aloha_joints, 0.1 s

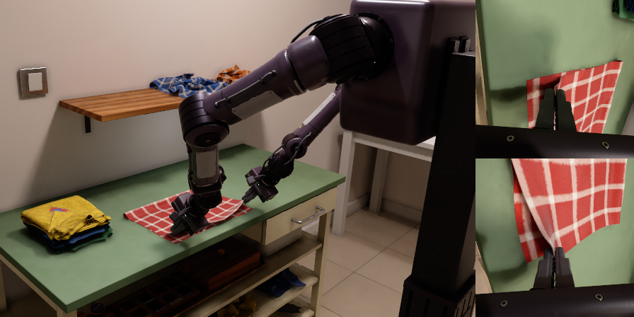R joints 63 22 -125 63 -8 -31 36, 609 -162 818, 64 0 -76, 76 1 64, 2. L joints 57 25 -114 63 -7 -34 25, 604 159 816, 64 0 -76, 76 0 64, 2. Torso joints 901. Base. Camera -379 989 1492, 63 -70 -33, -73 -68 4
[0.998, 0.442, -1.983, 1.103, -0.122, -0.585, 0.444, 0.02, 1.105, 0.389, -2.177, 1.095, -0.141, -0.549, 0.628, 0.02, 0.901, 0.000, 0.000, 0.000]

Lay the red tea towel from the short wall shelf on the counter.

[0.979, 0.429, -1.989, 1.078, -0.100, -0.578, 0.440, 0.01, 1.080, 0.371, -2.175, 1.061, -0.131, -0.544, 0.627, 0.00, 0.901, 0.000, 0.000, 0.000]
